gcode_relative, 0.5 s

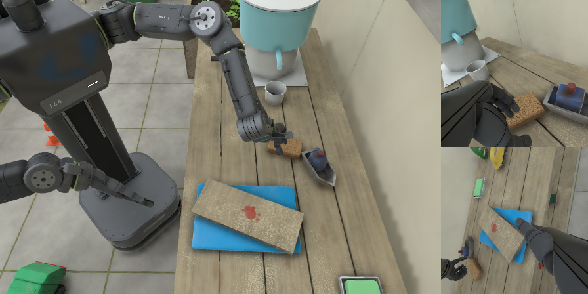R 474 -17 221, 8 99 -12, 63 -14 -76, 24, tips 47 87 63, 22 121 81, 4 126 90, -15 122 82, -34 105 70. L 625 366 103, 39 13 -91, 47 -88 7, 35, tips 13 -16 104, 17 -63 106, 3 -63 105, -10 -64 102, -23 -65 92. Camera 869 -124 805, -43 41 -80, 70 71 -2

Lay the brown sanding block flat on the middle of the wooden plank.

T1 G91 G1 X0.2 Y-0.2 Z-0.1 A0.0 B0.0 C0.0 S23.6
T2 G91 G1 X-21.0 Y28.9 Z-3.8 A0.7 B0.1 C-1.0 S66.4
T2 M100 (thumb) -0.2 18.3 0.0
T2 M100 (index) 0.0 -17.6 0.8
T2 M100 (middle) 0.0 -18.2 0.0
T2 M100 (ring) 0.0 -17.6 0.1
T2 M100 (little) 0.0 -16.7 -2.9
